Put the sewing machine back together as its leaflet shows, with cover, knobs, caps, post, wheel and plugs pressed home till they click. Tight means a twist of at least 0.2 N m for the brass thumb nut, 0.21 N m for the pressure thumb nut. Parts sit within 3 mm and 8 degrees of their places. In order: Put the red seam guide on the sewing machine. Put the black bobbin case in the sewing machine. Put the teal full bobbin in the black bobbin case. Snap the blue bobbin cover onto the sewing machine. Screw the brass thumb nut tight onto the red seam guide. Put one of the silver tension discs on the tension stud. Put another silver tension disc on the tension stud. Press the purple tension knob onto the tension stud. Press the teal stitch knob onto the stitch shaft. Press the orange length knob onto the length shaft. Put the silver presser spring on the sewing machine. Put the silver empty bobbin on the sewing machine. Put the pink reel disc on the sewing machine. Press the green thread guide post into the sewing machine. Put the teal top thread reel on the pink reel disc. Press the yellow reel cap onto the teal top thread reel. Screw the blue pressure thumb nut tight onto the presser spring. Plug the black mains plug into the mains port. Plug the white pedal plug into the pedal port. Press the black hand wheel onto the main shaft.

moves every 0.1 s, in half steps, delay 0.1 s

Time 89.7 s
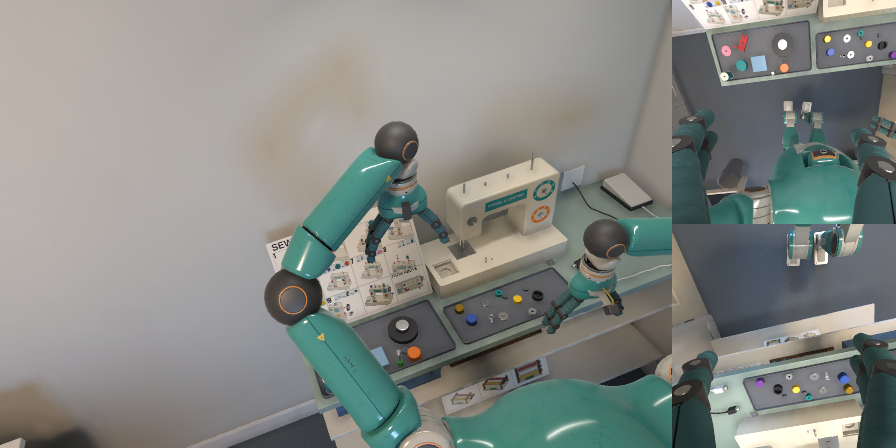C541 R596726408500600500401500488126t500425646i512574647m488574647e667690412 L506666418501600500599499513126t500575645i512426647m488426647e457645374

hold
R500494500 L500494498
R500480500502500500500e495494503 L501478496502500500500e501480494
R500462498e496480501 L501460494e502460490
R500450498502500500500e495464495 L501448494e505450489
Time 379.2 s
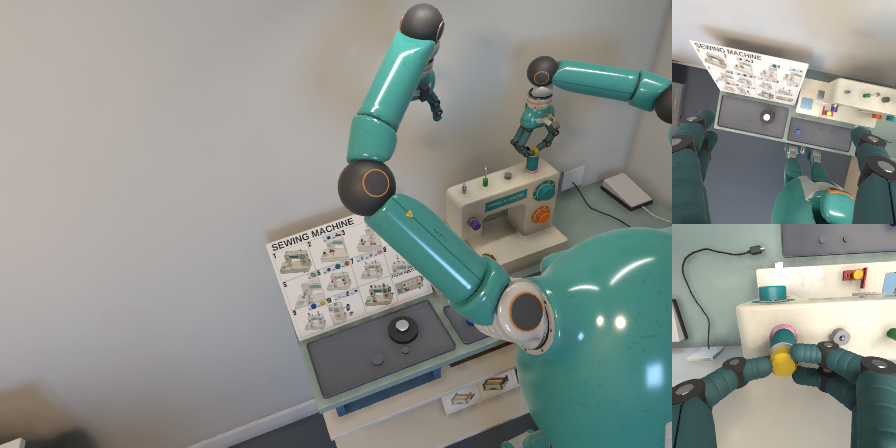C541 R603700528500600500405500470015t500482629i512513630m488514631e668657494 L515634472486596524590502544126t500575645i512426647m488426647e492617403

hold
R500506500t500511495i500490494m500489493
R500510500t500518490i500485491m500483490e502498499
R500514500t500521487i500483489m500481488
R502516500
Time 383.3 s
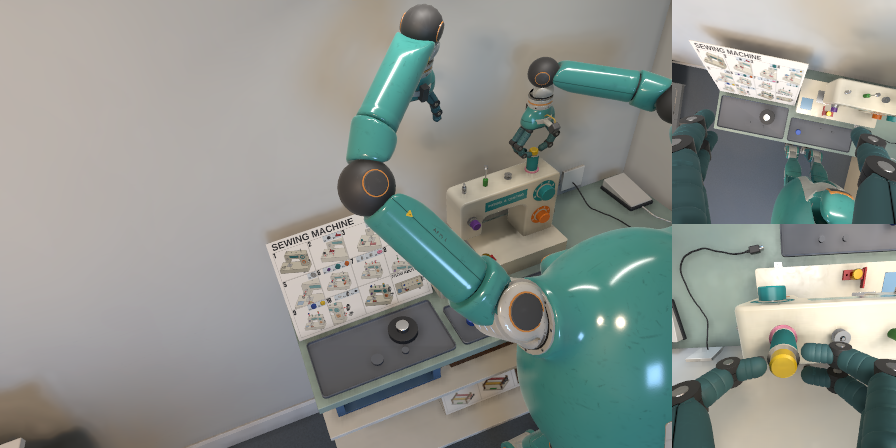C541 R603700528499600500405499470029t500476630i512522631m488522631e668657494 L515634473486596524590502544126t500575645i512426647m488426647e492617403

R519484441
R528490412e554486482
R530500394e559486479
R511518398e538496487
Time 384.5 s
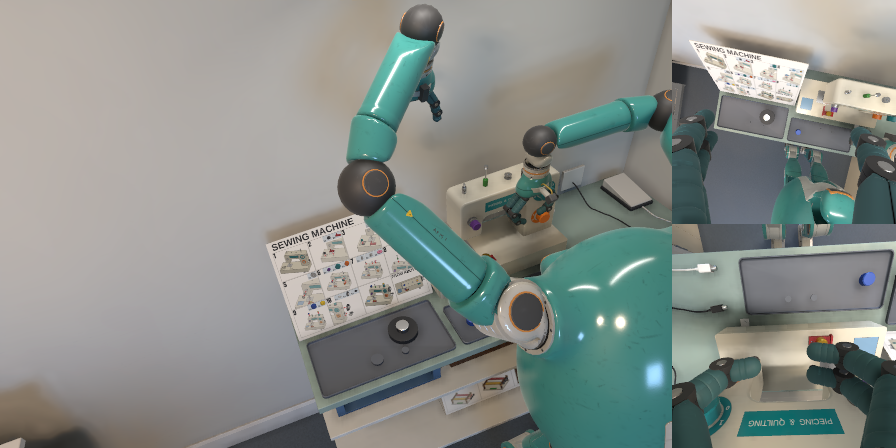C541 R586726482500600500405500470039t500471630i512527631m488527631e657666497 L515634473486596524590502544126t500575645i512426647m488426647e492617403

R426584441
R426584443
R427580445
R427582443
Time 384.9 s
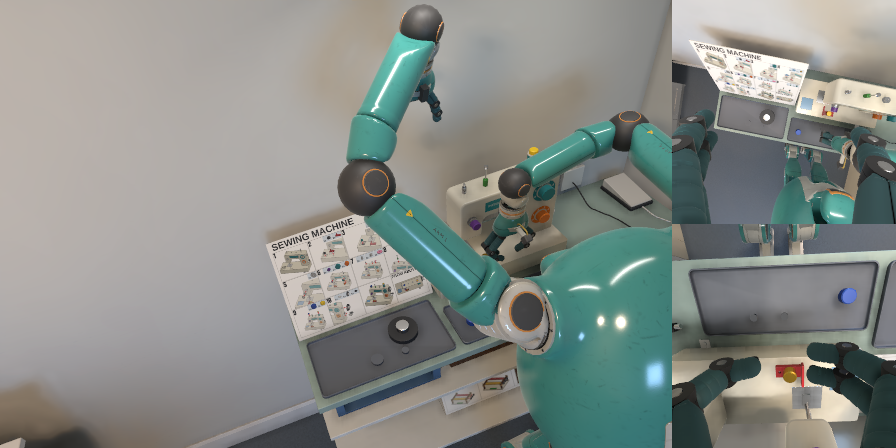C541 R572741471500600500405500469039t500471630i512527631m488527631e642674496 L515634473486596524590502544126t500575645i512426647m488426647e492617403

R426582441
R428582441e413550462
R433576446
R446560458
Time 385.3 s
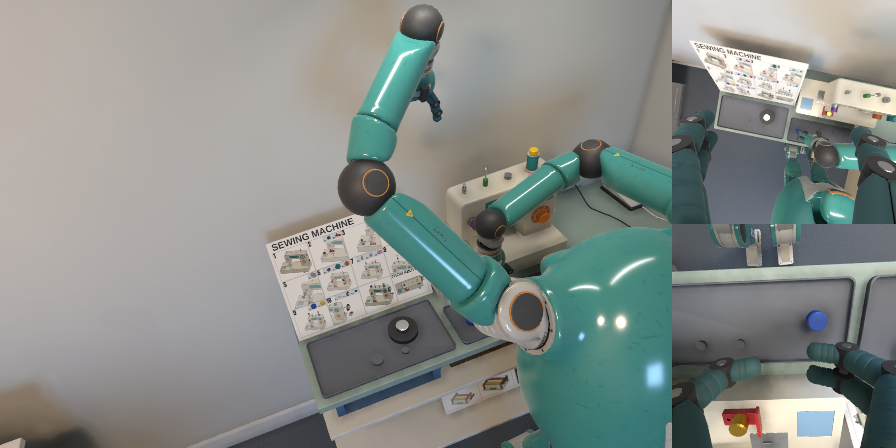C541 R554762458500600500405500470039t500471630i512527631m488527631e618689487 L515634473486596524590502544126t500575645i512426647m488426647e492617403

R464542471
R482520487
R495506497
hold
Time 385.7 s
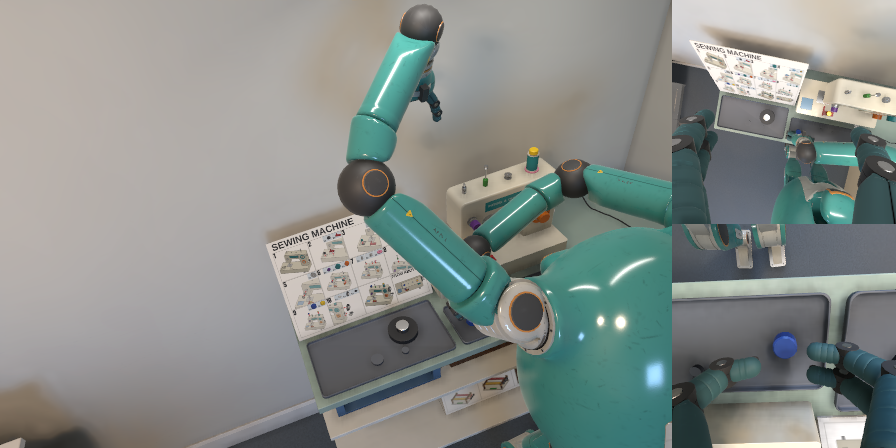C541 R547769452500600500405500470039t500471630i512527631m488527631e612693483 L514634473486596524590502544126t500575645i512426647m488426647e492617403

hold
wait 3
R500498500
hold
hold
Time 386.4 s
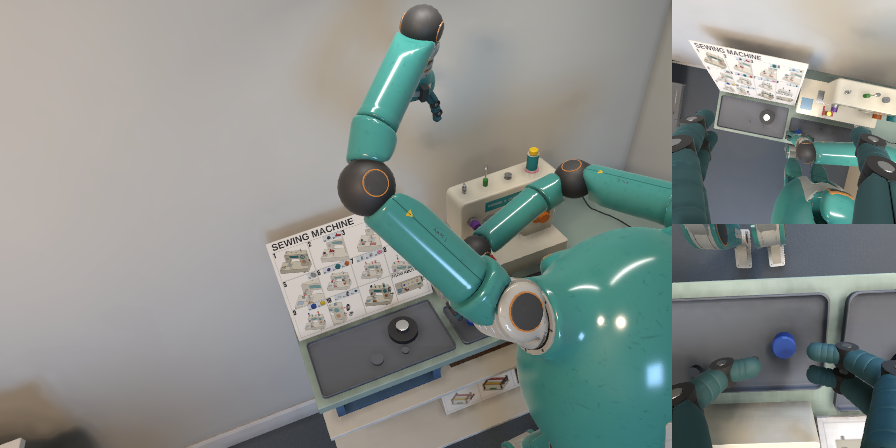C541 R547769452500600500405500470039t500471630i512527631m488527631e613693483 L515634473486596524590502544126t500575645i512426647m488426647e492617403

hold
R499514504
R499530506
R499542504
R497544503
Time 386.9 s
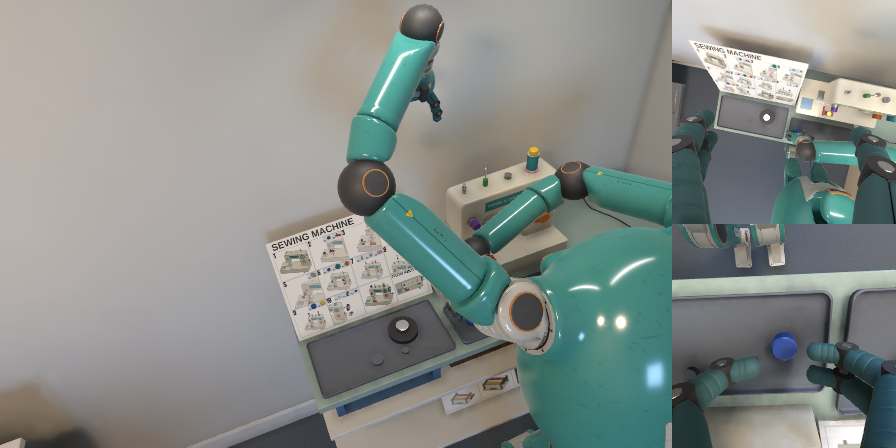C541 R547772453500600500405500470039t500471630i512527631m488527631e613695483 L515634473486596524590502544126t500575645i512426647m488426647e492617403

R500536502
R500524500t500506500i500496500m500495500
R500512500t500507500i500495500
Ri500495500m500495500
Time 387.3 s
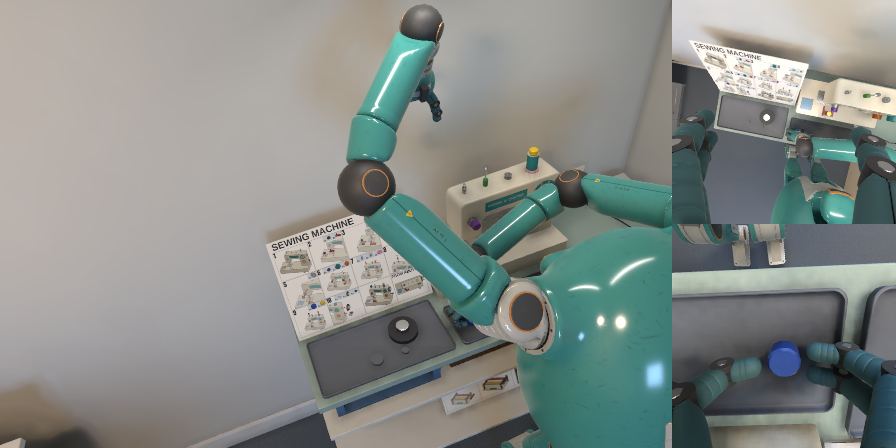C541 R547780453500600500405500470034t500474630i512525631m488525631e612700481 L515634473486596524590502544126t500575645i512426647m488426647e492617403

Ri500495500m500495500
Ri500495500m500495500
R500500500t500501500i500495500m500495500
Rt500498500i500495500m500499500
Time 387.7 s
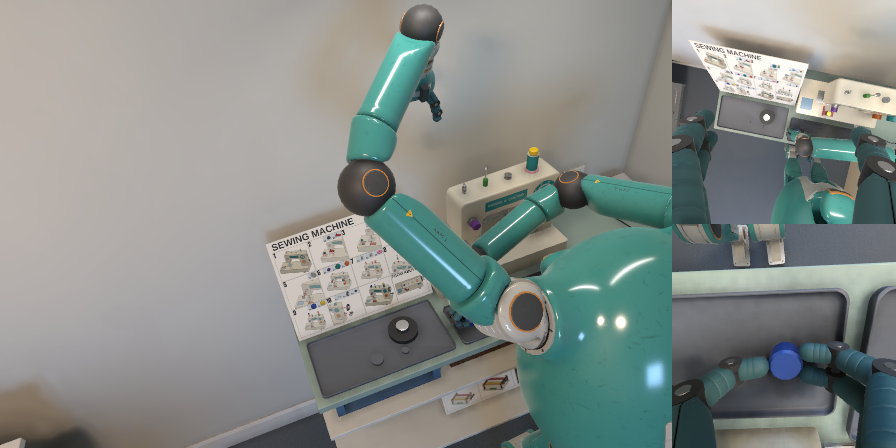C541 R547780453500600500405500470025t500478630i512520631m488520631e612700481 L515634473486596524590502544126t500575645i512426647m488426647e492617403

Rt500500499i500499499m500499499
Rt500504497i500498498m500497498
Rt500507496i500497497m500495497
Rt500505498i500497499m500496498
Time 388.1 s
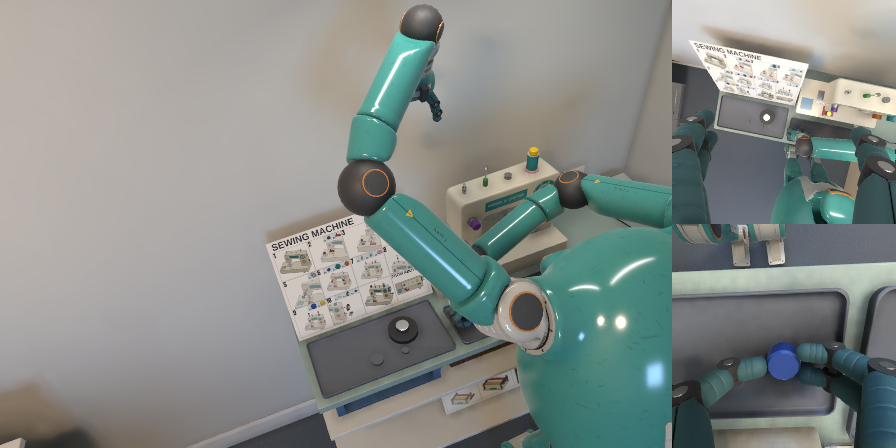C541 R547780453500600500405500470023t500478629i512518630m488518630e612700481 L515634473486596524590502544126t500575645i512426647m488426647e492617403

Rt500505499i500496499m500495499
hold
Rt500505498m500494498
Rt500506498
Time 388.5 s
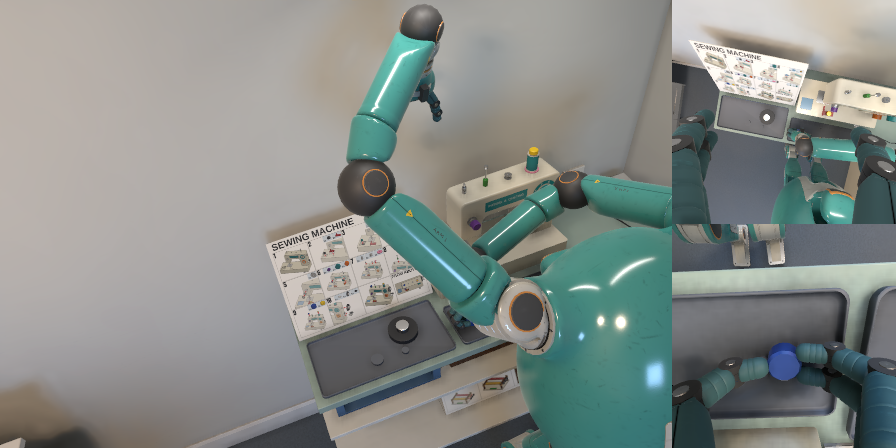C541 R547780453500600500405500470022t500479629i512518630m488518631e612700481 L515634473486596524590502544126t500575645i512426647m488426647e492617403

R500498500i500495498
R500492500
R500482502m500494497
R501462511500502498500
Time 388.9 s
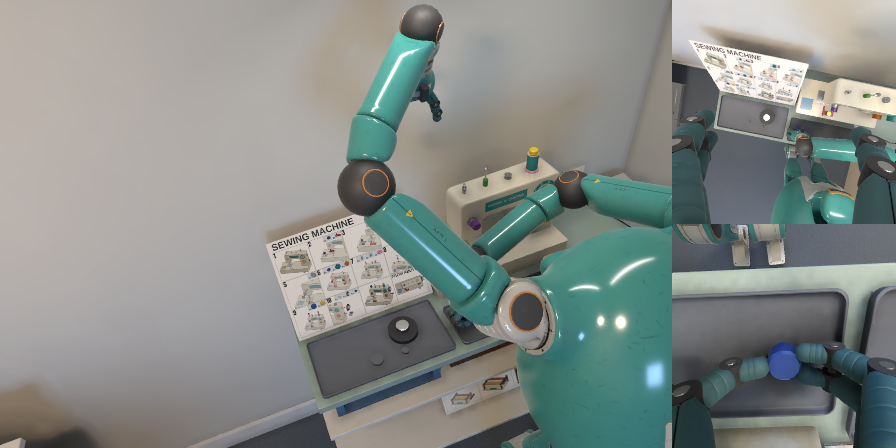C541 R547779453500600500405500470022t500479629i512518630m488518631e612699482 L515634473486596524590502544126t500575645i512426647m488426647e492617403

R503438521500506498500m500493497e508458516
R504414536500510500500t500507497e515442524
R504398544500512500500
R505392548500514500500
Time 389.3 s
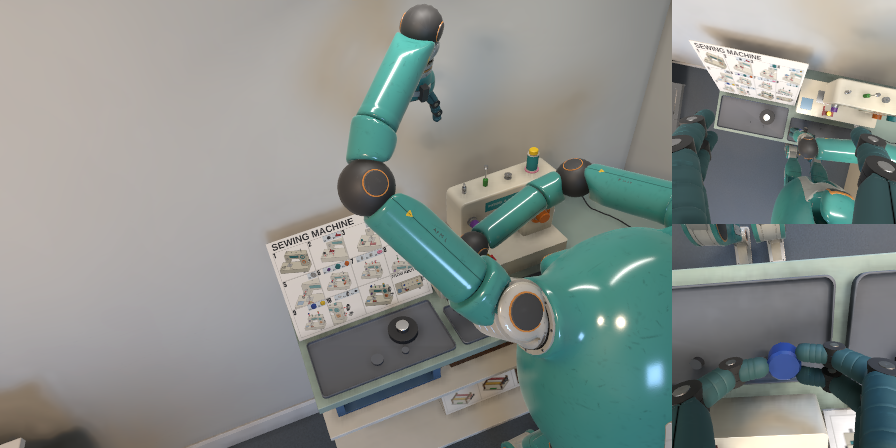C541 R548764459500600500403500475022t500479629i512518630m488518631e616688486 L514634473486596524590502544126t500575645i512426647m488426647e492617403

R504390550500514500500i500494497
R505392548500512498500
R505396548500512498500
R505394548500514500500e517438504
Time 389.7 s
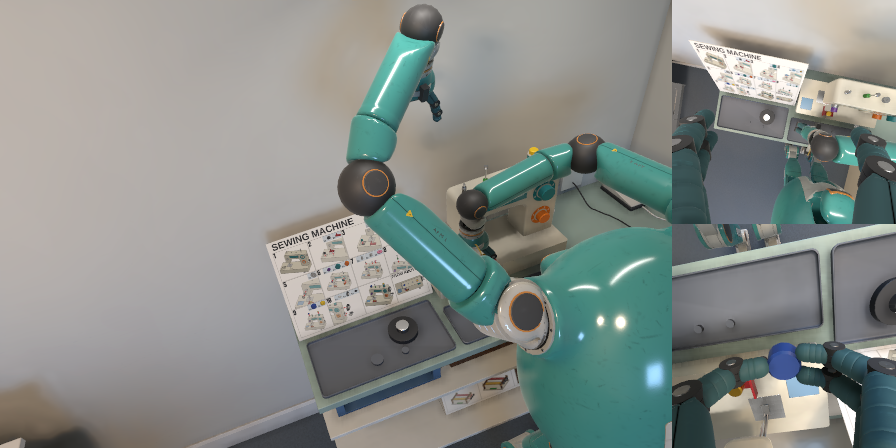C541 R549743468500600500401500483021t500479629i512518630m488518631e619678489 L515634473486596524590502544126t500575645i512426647m488426647e492617403

R504392550500514500500e516436502
R505392548500514498500e511440499
R505400548499512498500e507448496
R505406557500512500500
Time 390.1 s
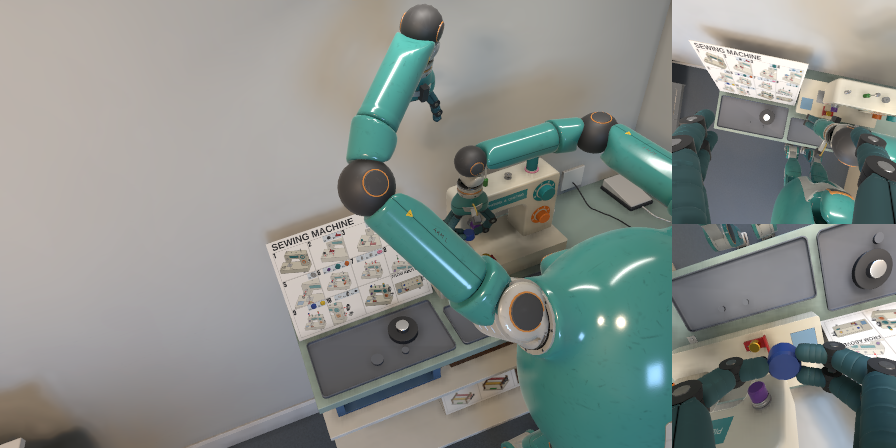C541 R550720479500600500400500493021t500479629i512518630m488518631e623665490 L515634473486596524590502544126t500575645i512426647m488426647e492617403

R506420569500514500500
R510452587500514500500
R511480606500512498500
R513496614502512499500
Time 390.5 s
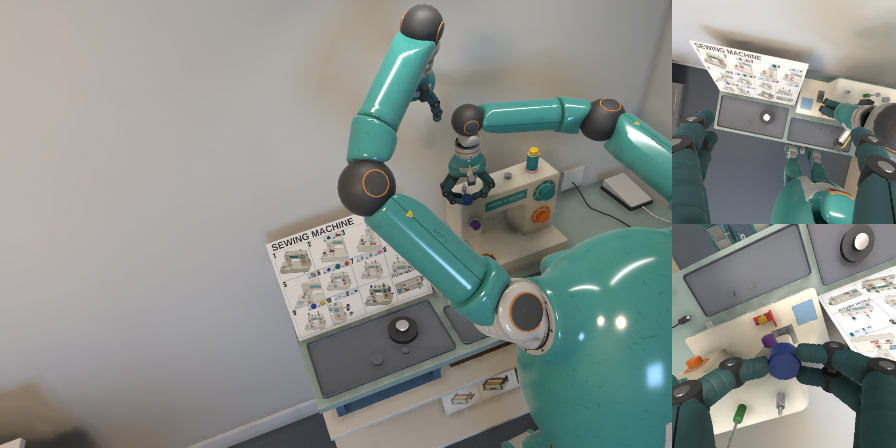C541 R551702496500600499400500504021t500479629i512518630m488518631e624657488 L515634472486596524590502544126t500575645i512426647m488426647e492617403

R511502606502512500500
R509502580502510500500
R506500551
R502500527502502499500
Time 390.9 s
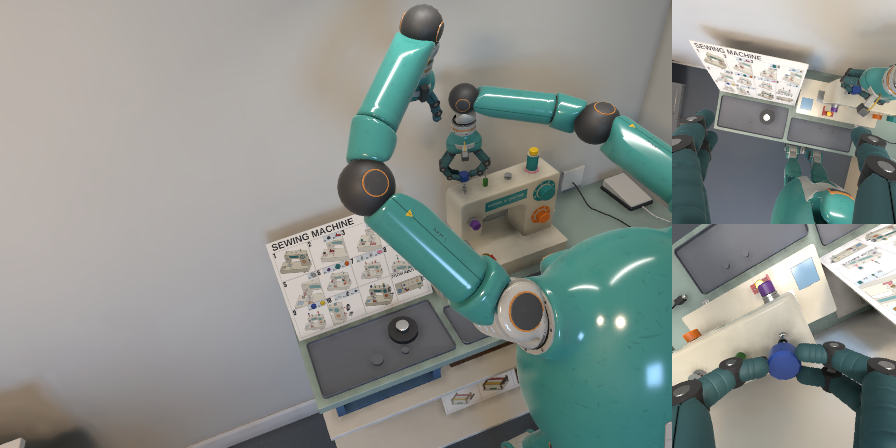C541 R554702517500600499401500512021t500479629i512518630m488518631e620659487 L515634473486596524590502544126t500575645i512426647m488426647e492617403

R501500513i500494498m500492496
hold
R500500502
hold
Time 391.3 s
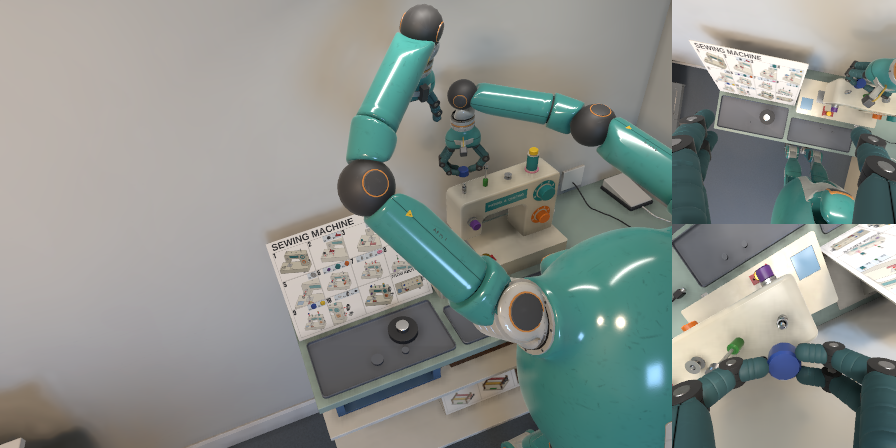C541 R554702519501600500401501512021t500479629i512517631m488518631e619659486 L514634473486596524590502544126t500575645i512426647m488426647e492617403

hold
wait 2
R500502498
R499502494500500502500
R498502491
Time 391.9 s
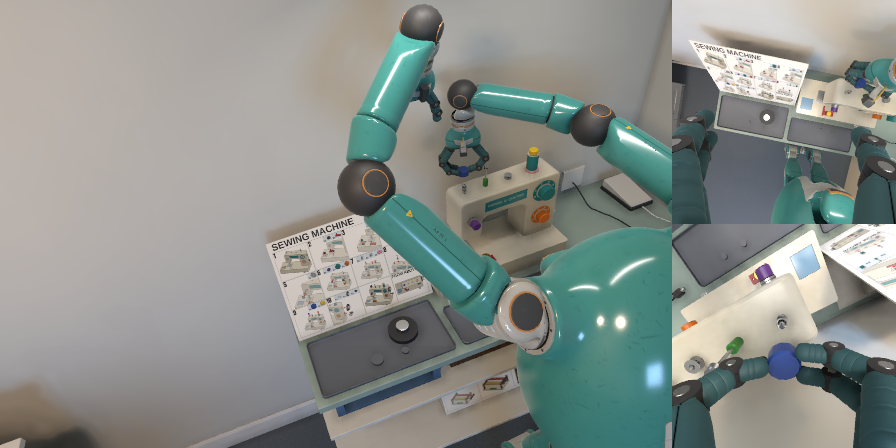C541 R554702519501600500401501512021t500479629i512517631m488518631e619659487 L515634473486596524590502544126t500575645i512426647m488426647e492617403

R499502489e510494502
R500504490500500502500
R500502490
R499504489
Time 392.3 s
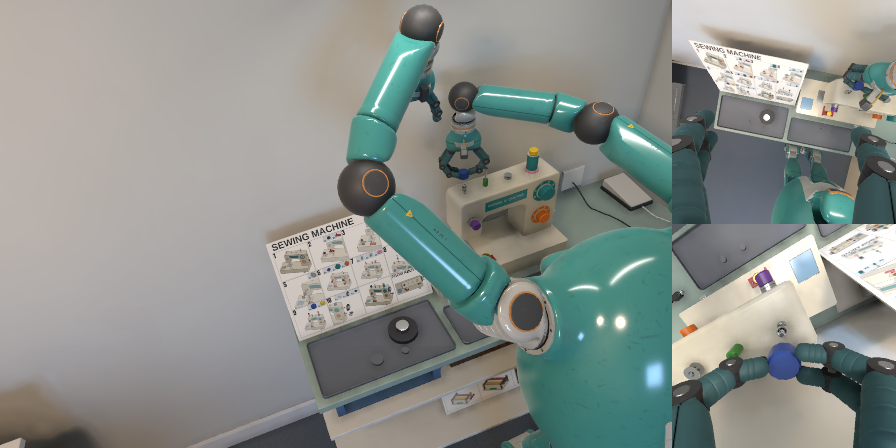C541 R554703517499600500401499512021t500479629i512517631m488518631e621658488 L514634473486596524590502544126t500575645i512426647m488426647e492617403

R499504489500500502500
R499504489
R500502490
R499504489500500502500
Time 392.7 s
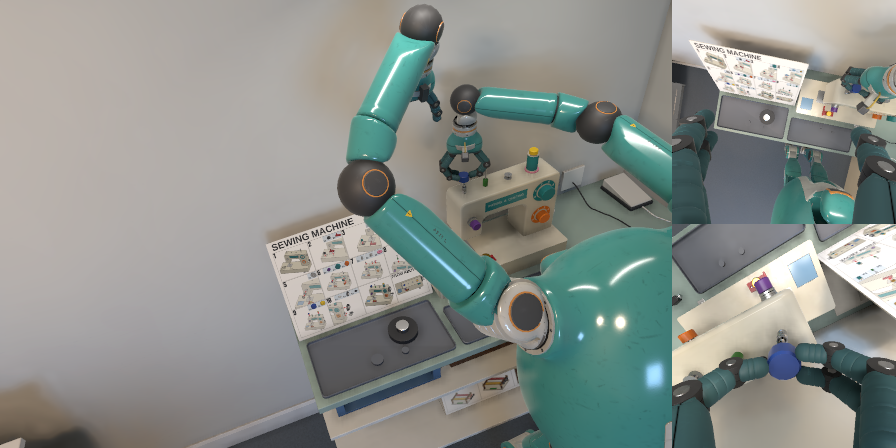C541 R553704515498600500401498512021t500479629i512517631m488518631e623659488 L514634473486596524590502544126t500575645i512426647m488426647e492617403

R498504491
R499506494
R499508496
R500512498
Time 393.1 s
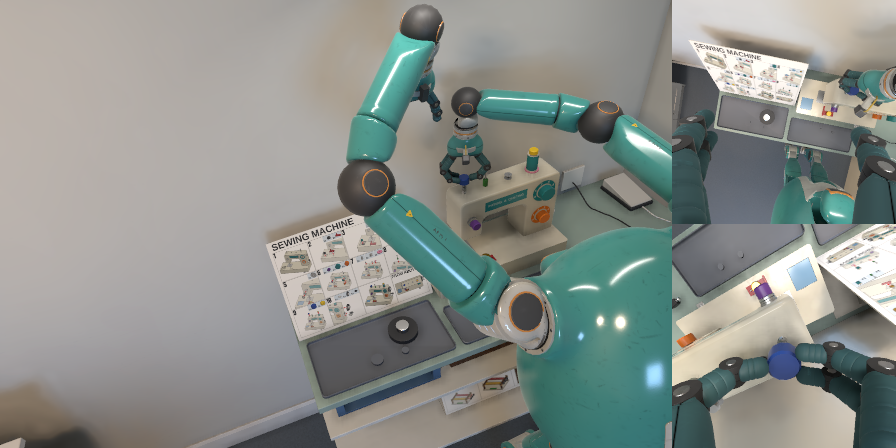C541 R553705513497600500401497512021t500479629i512517631m488518631e624659489 L515634473486596524590502544126t500575645i512426647m488426647e492617403

R500512500
R500512500
R500510500
R500500500
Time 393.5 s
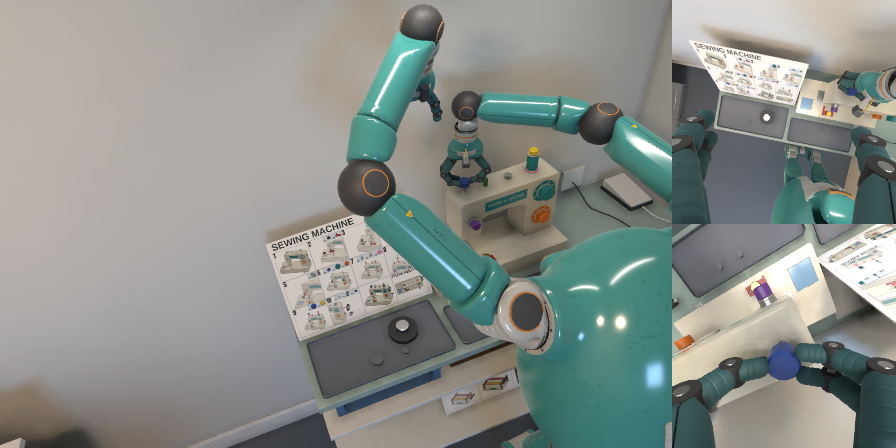C541 R553707513497600500401497512021t500479629i512517630m488518630e624661490 L515634473486596524590502544126t500575645i512426647m488426647e492617403

hold
hold
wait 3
R498500500500544500500
R498500500500588500500i500494497m500492496
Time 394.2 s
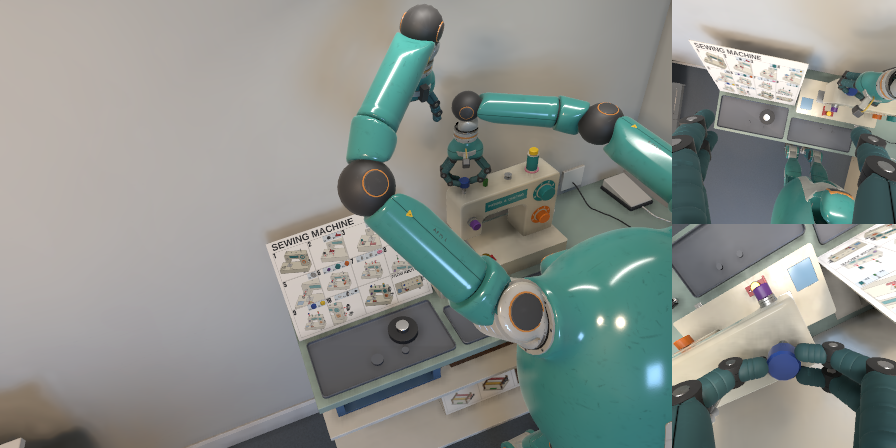C541 R553707513497600500401497512021t500479629i512517630m488518630e624661490 L515634473486596524590502544126t500575645i512426647m488426647e492617403

R500500500502608500500t500508498
R500500500502612500500e500488498
R500500500500614500500
R500500500500616500500
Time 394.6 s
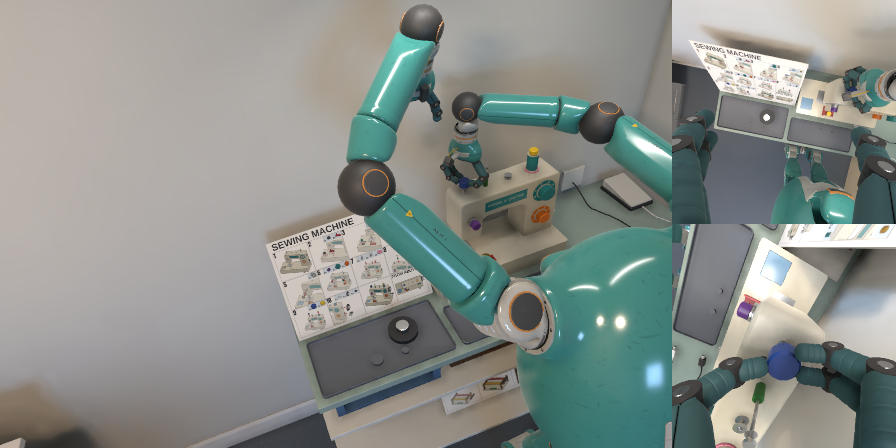C541 R553707513498600502435497576021t500479629i512517630m488518630e625660489 L515634473486596524590502544126t500575645i512426647m488426647e492617403

R500500500500616500500
R500500498500614500500e495488495
R500500498502614499500
R500500498502606499500t500506498i500495498m500493497
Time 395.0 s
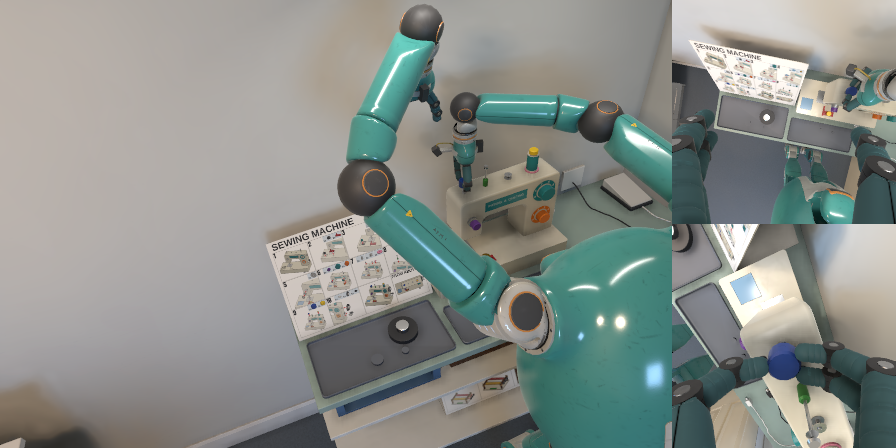C541 R553707513500600502514498599021t500479630i512517631m488518631e624658489 L514634473486596524590502544126t500575645i512426647m488426647e492617403

R500500498500564500500t500502499i500498499m500497499
R500502498500512500500t500499500i500501500m500501500
R500506498498460501500t500497500i500502500m500502500
R500510498493422502500
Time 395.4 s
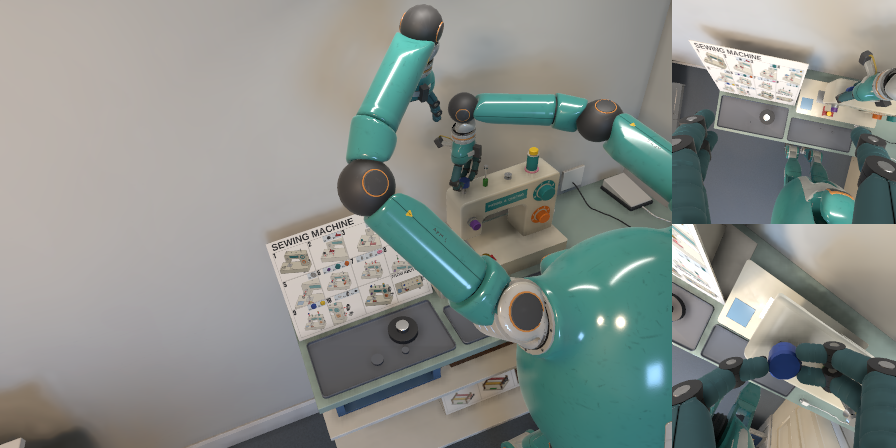C541 R553707513501600503554497584024t500478630i512519631m488519631e623658488 L515634473486596524590502544126t500575645i512426647m488426647e492617403

R500510500494400501500e501508504
R498504500498388500500t500501500e500502502
R498498500500386500500t500501500
R500496500500386500500i500500499m500501500
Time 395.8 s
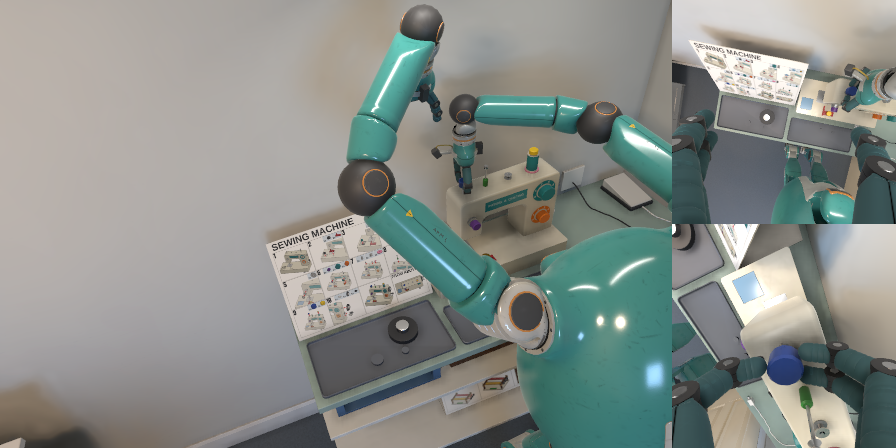C541 R553709512500600500482500598026t500477630i512520631m488520631e623660489 L514634473486596524590502544126t500575645i512426647m488426647e492617404

R500500500498386500500
R500502500498386500500i500501500e500504500
R500502500498386500500
R500500500500392500500t500501500i500496500m500495499
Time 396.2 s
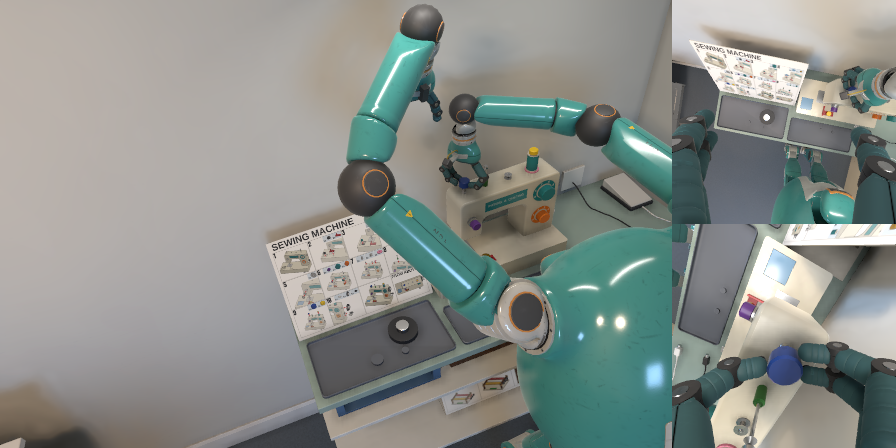C541 R553708512500600500414500551026t500477630i512520630m488521631e623661489 L515634473486596524590502544126t500575645i512426647m488426647e492617404

R500500500500436500500i500495500m500494499
R500500502500490500500i500495500
R500500502500544500500i500495500m500501500
R502500500500586500500t500502499i500499500m500498499e502490499
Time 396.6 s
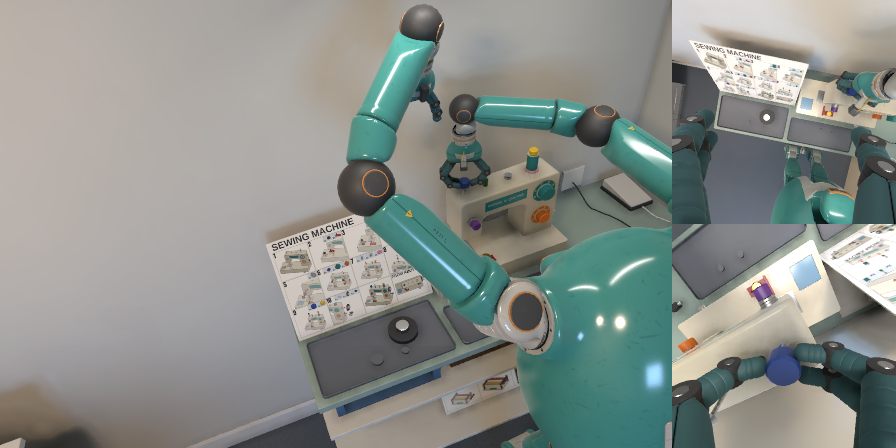C541 R553708513500600500402500522023t500477630i512516631m488518631e623662489 L514634473486596524590502544126t500575645i512426647m488426647e492617403

R502500500500606500500t500506497i500498498m500496498
R502500500502612500500t500508496i500496497m500493497
R502500500502614500500i500495497
R502498500500616500500t500507497i500494497m500492497e500492498
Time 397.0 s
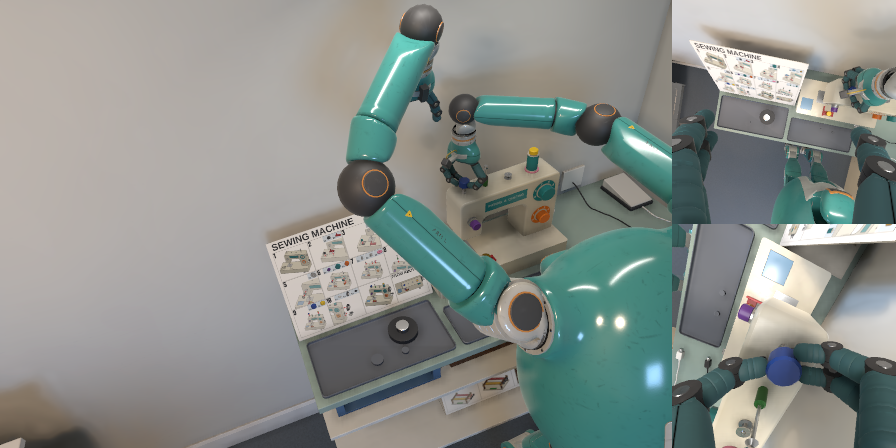C541 R553709513500600500446500584021t500479629i512516631m488519631e623660489 L514634473486596524590502544126t500575645i512426647m488426647e492617403

R502498500500616500500t500507496m500491496
R502498499500614500500
R502498499500614500500e500490498
R503498497500606500500t500506497i500495497m500493497
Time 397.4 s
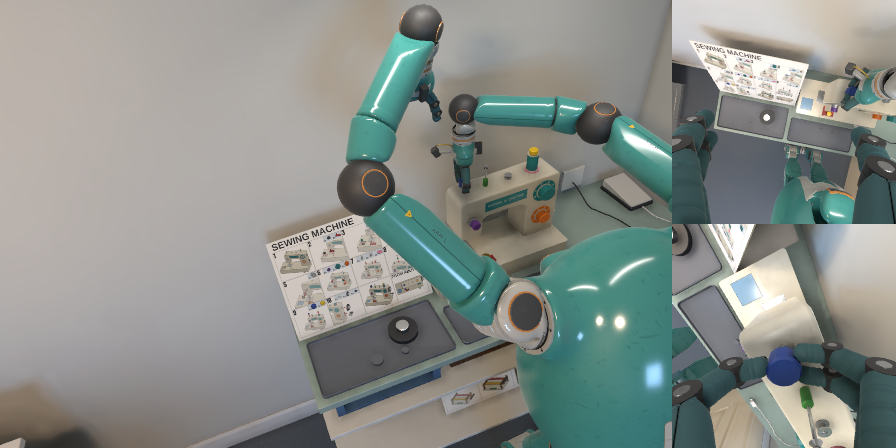C541 R553709513500600500528500596021t500479629i512516631m488519631e623659489 L514634473486596524590502544126t500575645i512426647m488426647e492617403

R503498497500562500500t500502499i500498499m500498499
R501498496500510500500t500499500i500501500m500501500
R501498496500456500500t500498500i500502500m500502500
R501498496498414500500t500498500i500502500m500502500
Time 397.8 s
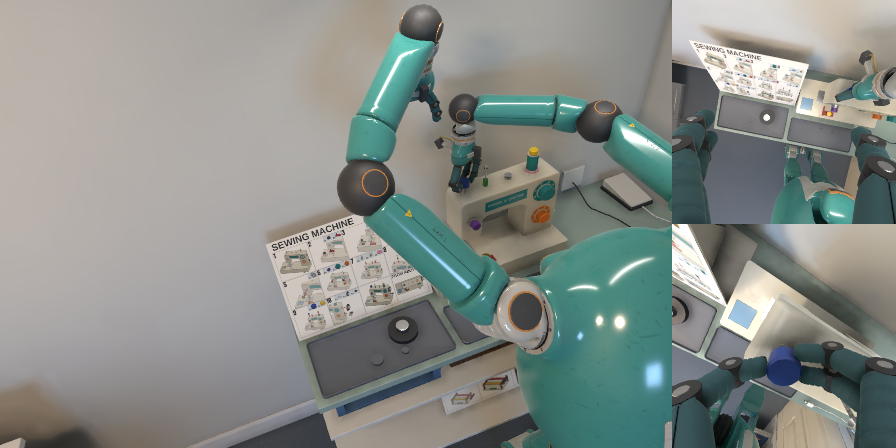C541 R553709513500600500560500580022t500478629i512517631m488519631e623658488 L514634473486596524590502544126t500575645i512426647m488426647e492617403

R500500498498394500500e502504500
R498502500498388500500m500501500
R500500500500386500500t500501500
R500500500500386502500
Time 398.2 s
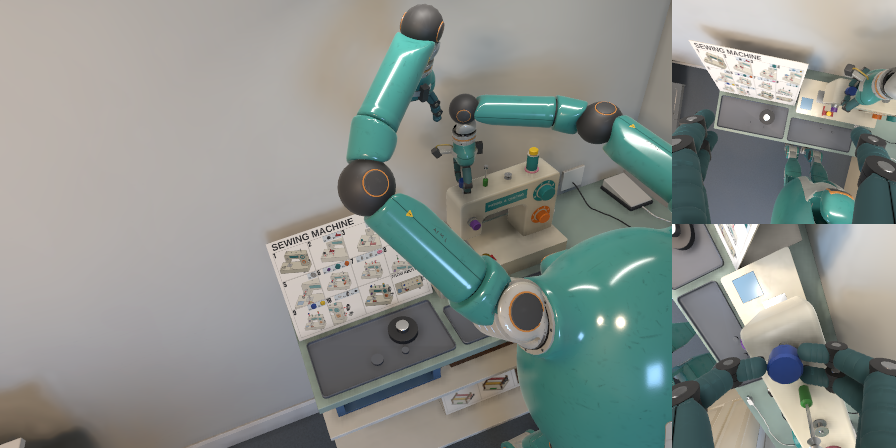C541 R553708513500600500493500600026t500477629i512519631m488521631e623659489 L515634473486596524590502544126t500575645i512426647m488426647e492617403

R502500500498386500500e502502500
R500500500498386500500
R498498500500384500500
R500500500500394500500i500495499m500495499
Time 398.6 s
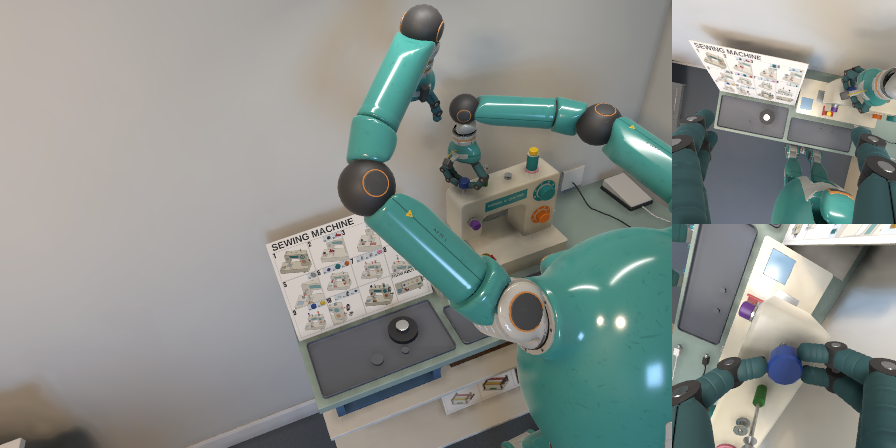C541 R553708513500600500420500560026t500477629i512519631m488521631e623661489 L515634473486596524590502544126t500575645i512426647m488426647e492617403

R500500500500436500500i500495500m500494499
R500500502500490500500i500495500
R500500500500544500500t500503499i500499499m500499499e499492498
R502500500500586500500t500506498i500497498m500498499
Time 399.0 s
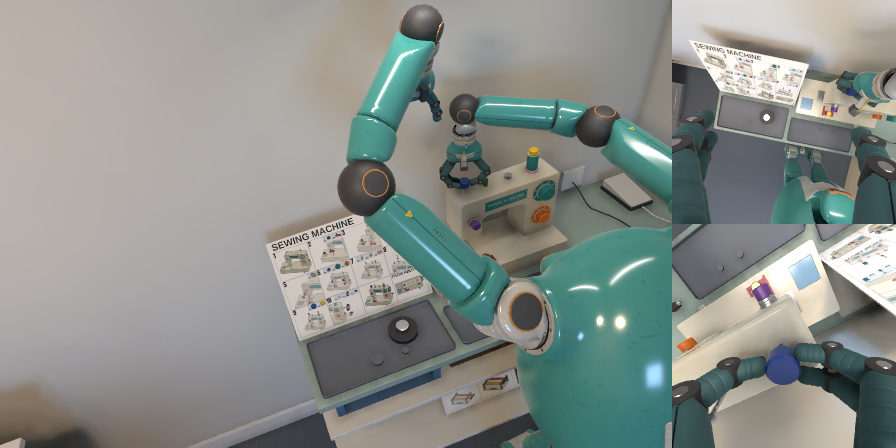C541 R553708513500600500402500517023t500477630i512516631m488518631e623662489 L514634473486596524590502544126t500575645i512426647m488426647e492617403

R502500500500606500500t500509496i500495497m500495497
R502500500500612500500t500509496m500493497e500494500
R502500500500614500500t500509496i500492496m500492496
R502500500500616500500
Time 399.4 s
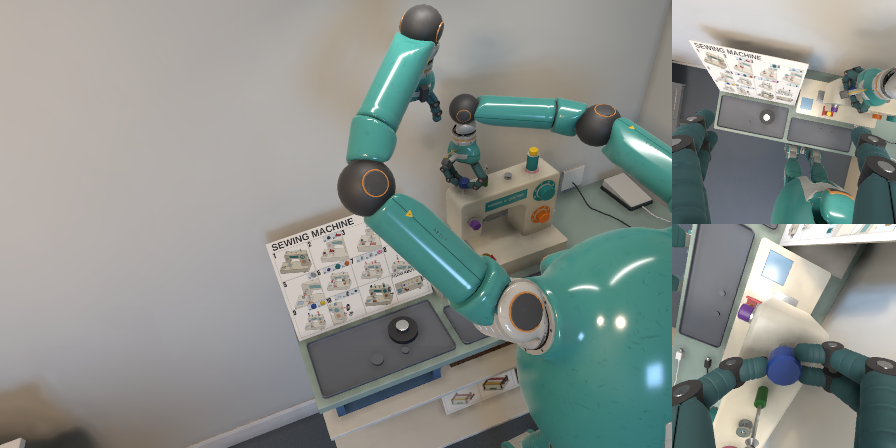C541 R553708513500600500446500584021t500479629i512517631m488519631e623660489 L514634473486596524590502544126t500575645i512426647m488426647e492617403

R502500499500616498500e500490498
R502500499500614498500
R502500499500614500500
R502498499500606500500t500506497i500494497m500494497
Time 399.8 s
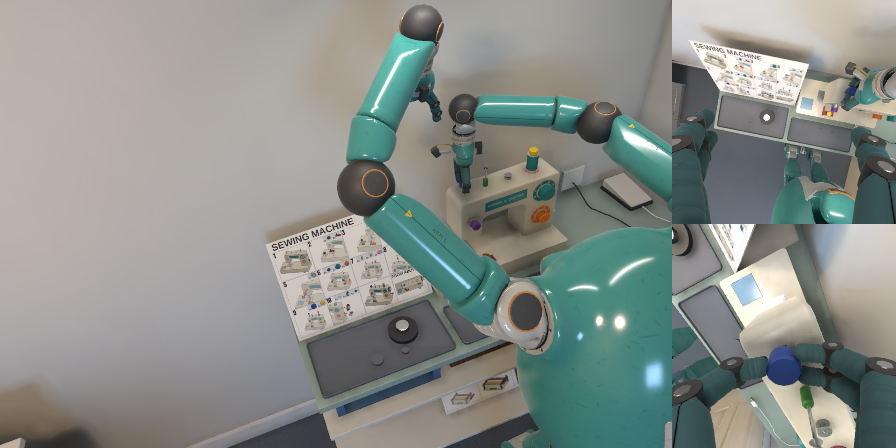C541 R553709513500600500518500598021t500479629i512517630m488519631e623659489 L514634473486596524590502544126t500575645i512426647m488426647e492617404

R503498497500562500500t500502499i500498499m500498499
R501500496500510500500t500499500i500501500m500501500
R501500496500454500500t500498500i500502500m500502500e500496498
R501500496500414500500t500498500i500502500m500502500
